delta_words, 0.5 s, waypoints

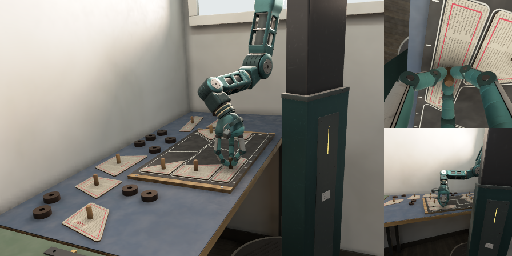R 100 425 1087, 0 100 0, -76 0 65, 8, tips 0 -11 152, 11 7 152, -11 6 152. Base. Camera 1287, -2 27 96, 100 6 0

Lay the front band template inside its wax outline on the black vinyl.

R up 3 tipaway 0 open 11t500492500i507504501m493504501 B500500501
